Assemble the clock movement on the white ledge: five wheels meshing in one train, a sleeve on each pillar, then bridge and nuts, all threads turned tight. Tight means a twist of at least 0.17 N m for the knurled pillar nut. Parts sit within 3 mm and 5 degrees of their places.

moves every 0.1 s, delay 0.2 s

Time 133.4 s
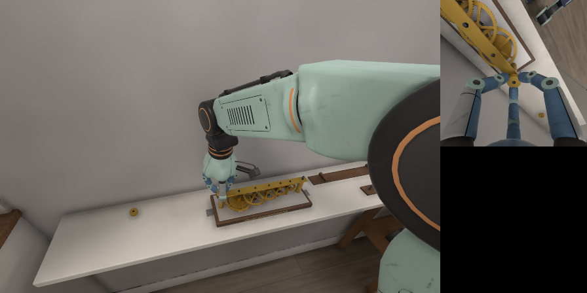C539 R499615338500600500408500460019t500483646i516509646m485508647e538519268

R500500500500554500500m514492493
R500499500500554500500
R500499500500555500500
R500499500500555500500
R500499500500554500500
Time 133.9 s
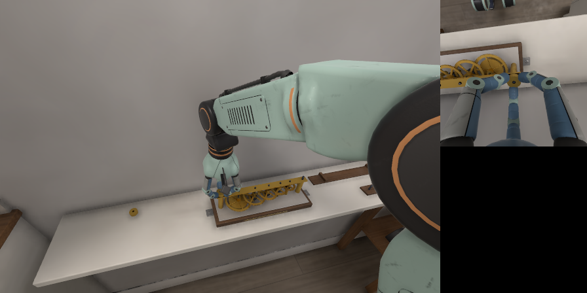C539 R499615338500600500419500558019t500483646i516509646m485508647e538519268

R499500500500555500500
R499499500500555500500
R499499500501555500500
R500499500501554500500
R500499500500555500500
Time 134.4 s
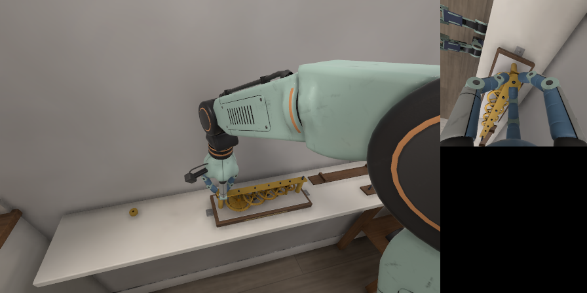C539 R499615338500600500508500600019t500483646i515508646m485508647e538519268

R499499501500554501500
R499499501500554500500
R500499501500542500500
R500499501501520500500
hold
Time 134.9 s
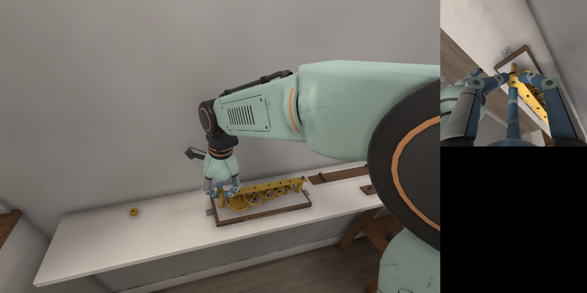C539 R499615338500600500586500551019t500483646i515509646m485508647e538519269

R500499501500501500500
hold
hold
Rt500505498i493497497m508497497
R500499501500497500500t500501500i499500500m501500500
R500499501500490500500t500498500i502501500m498501500
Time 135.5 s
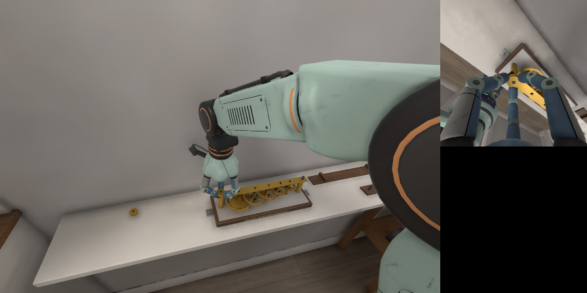C539 R499615338500600500589500546019t500483646i515509646m485508647e538519268

R500500501500482500500t500496500i504502500m497502500
R500500500500468500500t500496499m497502499
R500500500500454500500
R500500500500449500500t500499500m497502500
R500500500500447500500t500499500i501501500m498502500
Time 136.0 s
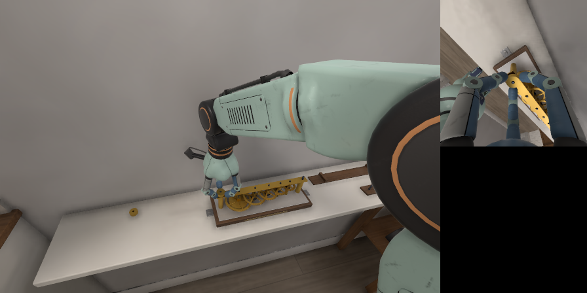C539 R499615338500600500566500575027t500478646i519510646m481510647e538519268

R500500500500447500500t500499501m499501500
R500500500500448500500
R500500500500448500500
R500500500500448500500
R500500500500447500500
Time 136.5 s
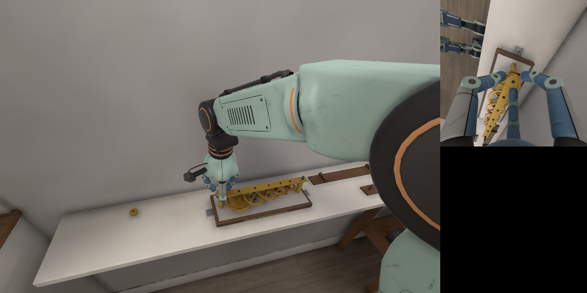C539 R499615338500600501473499596031t500477647i520511646m479511647e538518268

R500500500500448500500
R500500500500448500500
R500500500500447500500
R500500500500447499500
R500500500500447499500
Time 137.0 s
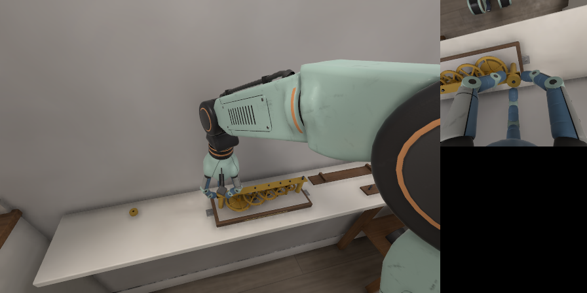C539 R499615338499600501405499530031t500476647i520511646m479511647e538518268

R500500500500448500500
R500500500500447500500
R500500500500448500500
R500500500500448500500
R500500500500448500500
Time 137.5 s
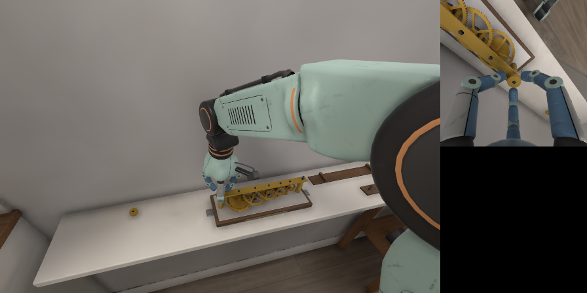C539 R499615338500600501423500436031t500476647i520512646m479511647e538518268

R500500500500451500500
R500500500500469500500
R500500500500489500500
hold
hold
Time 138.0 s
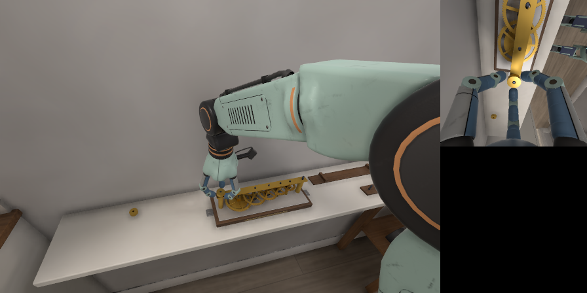C539 R499615338500600500489500401031t500476647i520511646m479511647e538518268

Rt500506500i496498500m505498500
hold
Rt500506500i496498500m505498500
Rt500506500i496498500m505497500
Rt500501500i500499500m501499500
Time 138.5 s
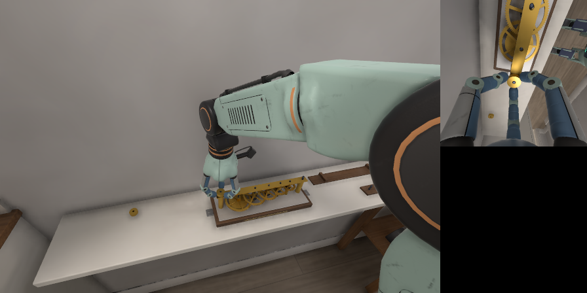C539 R499615338500600500490500401023t500482647i517510647m483510647e538518268

Rt500505498i494497498m506496497
Rt500508495i489494494m512493493
Rt500511494i486492492m515491491
R500500500500504500500m514492492
R500500500500523500500
R500500500500543500500
R500499500500552500500m512491493
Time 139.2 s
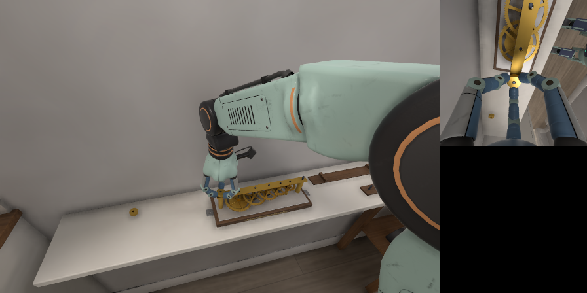C539 R499615338500600500482500402019t500484646i515509646m485509646e538518268

R500499500500554500500
R500500500500555500500
R500500500500554500500
R500499500500555500500
R500499500500555500500
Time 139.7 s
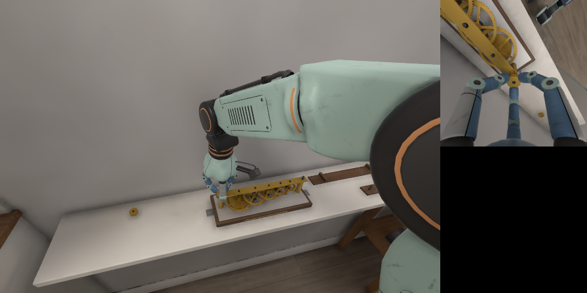C539 R499615338500600501408500460019t500483646i516509646m485509646e538518268

R500499500500555500500
R500499500500554500500
R500500500500555500500
R500499500500555500500
R500499501500554501500
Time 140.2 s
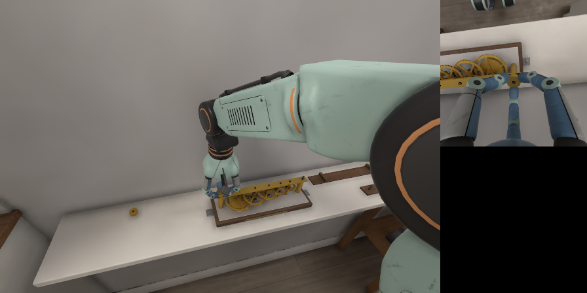C539 R499615338500600501426500567019t500483646i516509646m485509646e538518268

R500499501500554501500
R500499500500554500500
R500499500500554500500
R500499500500554500500
R500499500500554500500
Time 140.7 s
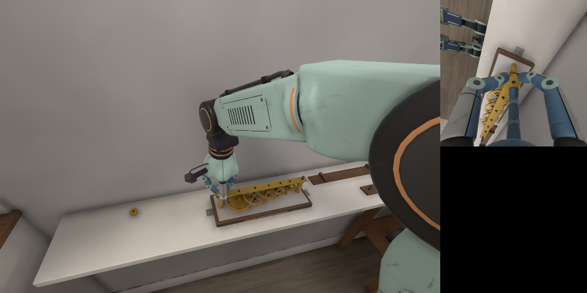C539 R499615338500600500509500600019t500483646i515509646m485509646e538518268

R500499501500554500500t500511495m511491494
R500499501500551500500
R500499500500532500500
hold
Ri489493494m512491493
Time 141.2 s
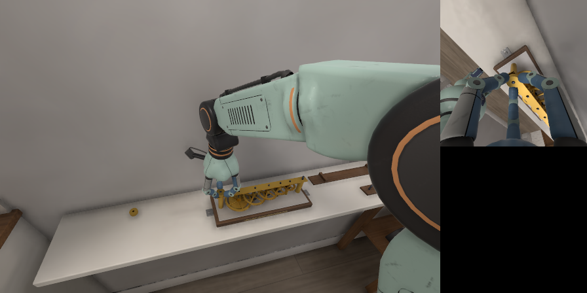C539 R499615338500600500586500550019t500483646i515509646m484508646e538519269

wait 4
R500498500
hold
hold
Rt500509496i492494496m510494495
R500499500501498500500t500503499i497498499m503498499
R500499500501492500500t500499500i501501500m499500500
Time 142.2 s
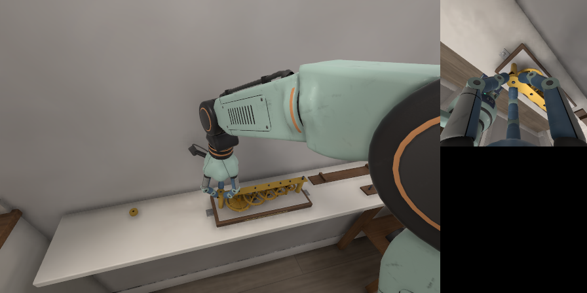C539 R499615338500600500588500547019t500483646i515509646m484508647e538518268

R500499500500483500500t500497500i503502500m497502500
R500500500500468500500t500496500i504502500m496502500
R500500500500455500500
R500500500500449500500i501500500
R500500500500447500500t500498500m499501500
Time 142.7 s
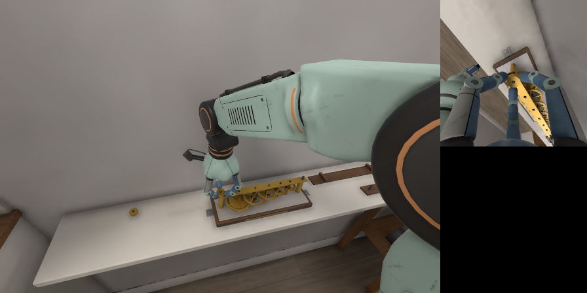C539 R499615338500600501558500582028t500479647i519511646m480510647e538518268

R500501500500448499500i501500500
R500500500500447499500m500501500
R500500500499448500500
R500500500499448500500
R500500500500448500500
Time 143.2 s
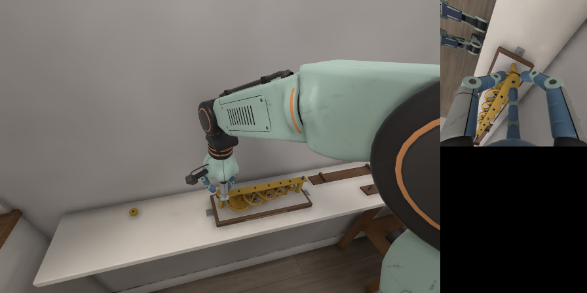C539 R499615338500600500463500593030t500477647i520511646m480511647e538518268

R500500500500448500500
R500500500500447500500
R500500500500447500500
R500500500500448500500
R500500500500447500500
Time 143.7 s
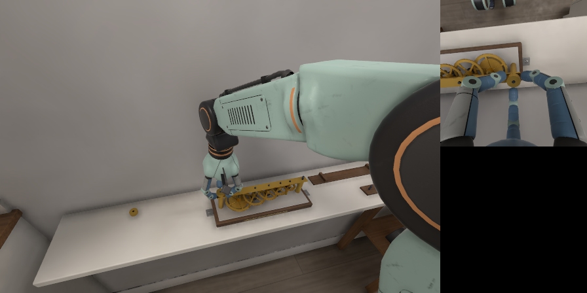C539 R499615338500600500402500520031t500477647i520512646m480511647e538518268

R500500500500448500500
R500500500500447500500
R500500500500447500500
R500500500500448500500
R500500500500447500500
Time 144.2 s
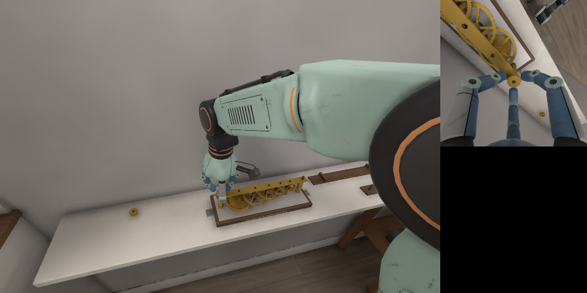C539 R499615338500600500430500429031t500477647i520512646m480511647e538519268

R501500500500450500500
R501500500501470500500
hold
R499500499500499500500
R499500500
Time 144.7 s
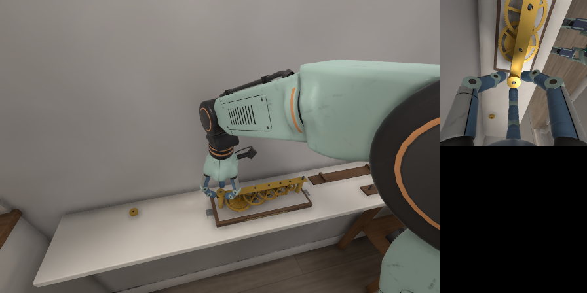C539 R499615338500600501489501401031t500477647i520512646m480511647e538518268

Rt500506500i496498500m505497500
R500500499
R499500499500503500500t500506500i496498500m505497500
R499500499500519500500i496498500m506497500
R499500499500537500500t500501499i499500500m506497499
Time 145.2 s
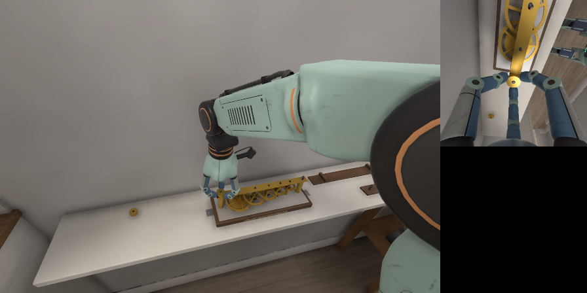C539 R499615338500600500487500401022t500481647i517510647m484509647e538518268

R500500500500545500500t500506498i495497498m505497497
R501500500500547500500t500513494i488493493m512492492
R501500500500547500500t500519491i481489488m518487487
R500500499500546500500t500519490i480488488m520485486
R500499499500547500500i481488488m519485486
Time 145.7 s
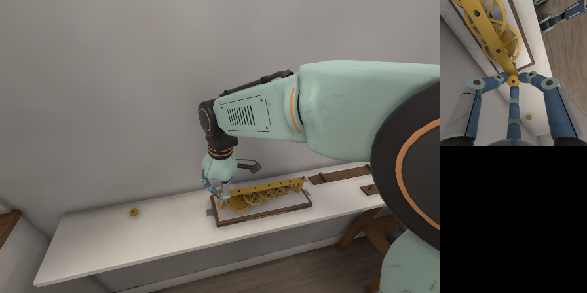C539 R499615338500600501415500447018t500482647i514509646m487510646e538518268

R500499499500546500500i482489489m518484487
R500499499500547500500
R500499499500547500500i483488489
R500499499500547501500
R500499498500547501500i482489489m517483487
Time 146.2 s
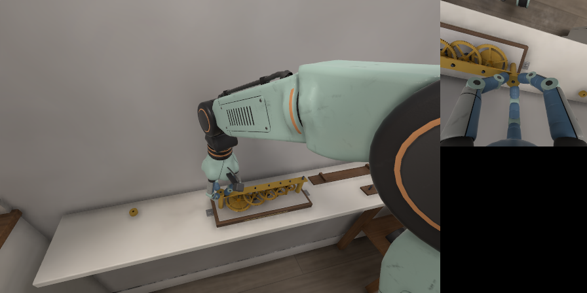C539 R499615338500600501402500522017t500482647i514508645m488510646e538518268

R500499498499541500500
R499499498499537500500i480492489m514479487
R499499498500536500500
R499499498500536500500i479495489m513477487
R500499499500534501500i480497490m515476486
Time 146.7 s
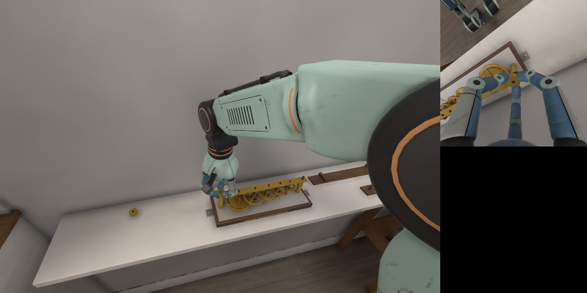C539 R499615338500600500446500584017t500483646i516504645m488512646e538519268

R500499499500532501500i479499490m514475486
R500499499500521500500i478502490m514474485
Ri478504490m513472485
hold
Rt501517491i477506491
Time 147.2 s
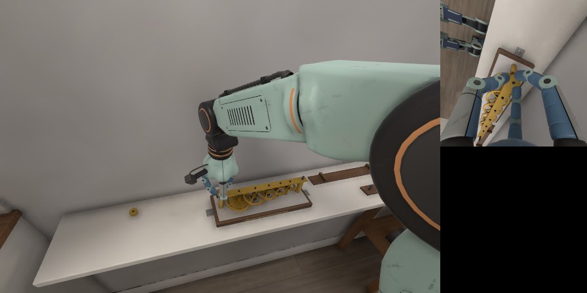C539 R499615338500600500486500599017t500484646i516501645m489513646e538518268

R500499500500504500500
R500499500500518500500t501518491i476508491
R500499500500533500500
R500499500500540500500
R500499500500542500500
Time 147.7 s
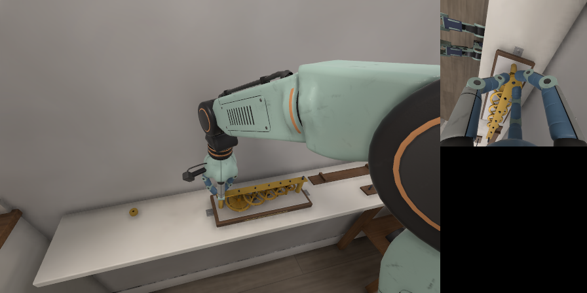C539 R499615338500600500510500599018t500484646i516502645m489514646e538519268

R501500499500542500500
R503500497500541500500t501518491i482502492
R502500497500541500500t501518490i491495495
R500501497500539500500t501519490i491484491m506471488
R499503498499525500500t500517492i490485491m512483490
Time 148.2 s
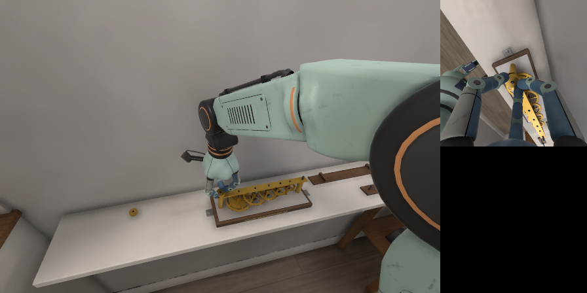C539 R499614338500600501576500565015t500483646i507513644m493513644e538518268

R498504498t500513494i489485490m513483489
hold
Rt500513493m512483489
Rt500512493i487486490m513485489
Rt500506496i494490494m506489493
Rt500493500i507497499m493497499
R497504499500500500500t500484502i516503502m482503502
Rt500482503i518503503m479504503
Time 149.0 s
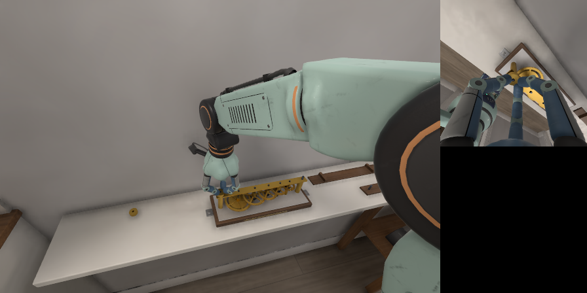C539 R499614338500600500588500547012t500487644i508512644m495513644e538518268

Rt500480504i518505503m479504503
Rt500493501i507502501m489501501
Rt500499500m497499500
Ri498500500
Rt500502500m502499500
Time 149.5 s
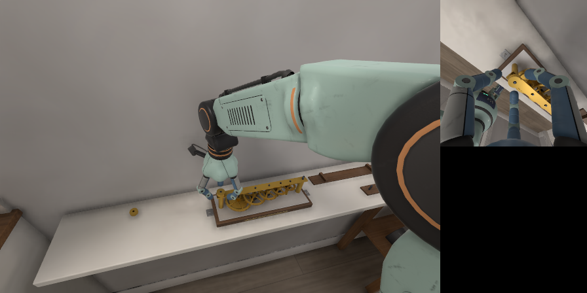C539 R499615338500600500588500547048t500467647i528515646m472516646e538518268

R500498500i499500500
R498489500500499500500
R494480500500496500500
R485481499501491500500
R475487499502486500500
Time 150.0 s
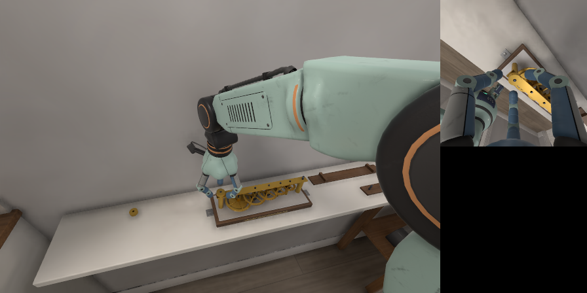C539 R497609338499600501586500551044t500470647i526515646m474515646e539518267

R470494499502483500500
R470500499501482500500
R469504499502482500500
R470507499502483500500
R469510499502482500500
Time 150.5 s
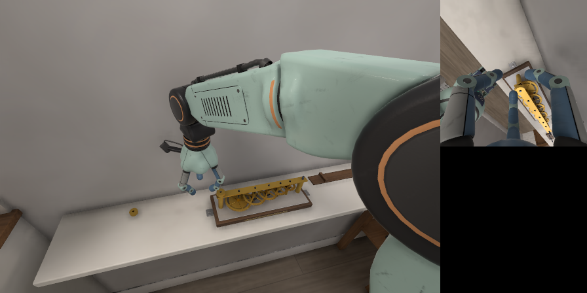C539 R482607337499600504568498573044t500470647i526515646m474515646e534520269

R470511499502482500500
R470511499502483500500
R470511499502483500500
R470512499502482500500
R470512499503482500500
